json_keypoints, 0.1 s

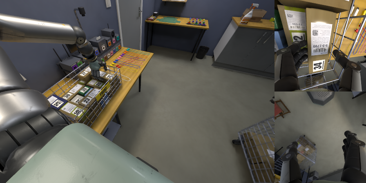R 438 -304 395, 0 0 -100, 48 88 0, 126, tips 0 -75 145, 23 74 147, 0 74 147, -23 74 147. L 513 550 148, 26 3 -96, 96 10 26, 72, tips 0 46 145, 23 -44 147, 0 -44 147, -23 -44 146. Base. Head 29 49. Camera 122 39 615, 58 32 -75, 48 -88 0
{"right": {"points": [437.9, -304.1, 515.4, 402.5, -367.9, 395.3, 472.6, -239.7, 395.5], "thumb": [0.0, -75.3, 145.1], "index": [23.0, 73.7, 146.7], "middle": [0.0, 73.7, 146.7], "ring": [-23.0, 73.7, 146.7]}, "left": {"points": [481.1, 546.8, 263.4, 557.0, 554.7, 159.9, 468.5, 545.3, 135.5], "thumb": [0.0, 45.9, 145.1], "index": [23.0, -44.3, 146.7], "middle": [0.0, -44.2, 146.5], "ring": [-23.0, -44.2, 146.5]}, "base": [0.0, 0.0, 0.000], "head": [0.500, 0.849]}

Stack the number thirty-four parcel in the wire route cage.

{"right": {"points": [438.6, -304.2, 515.1, 403.2, -367.9, 395.0, 473.3, -239.8, 395.1], "index": [23.0, 73.6, 146.8], "middle": [0.0, 73.6, 146.8], "ring": [-23.0, 73.6, 146.8]}, "left": {"points": [470.7, 546.5, 261.7, 559.9, 555.9, 169.7, 475.8, 547.0, 133.3], "thumb": [0.0, 46.1, 145.1], "index": [23.0, -44.0, 146.7], "middle": [0.0, -43.9, 146.5], "ring": [-23.0, -44.0, 146.5]}, "base": [0.1, 0.0, 0.000]}
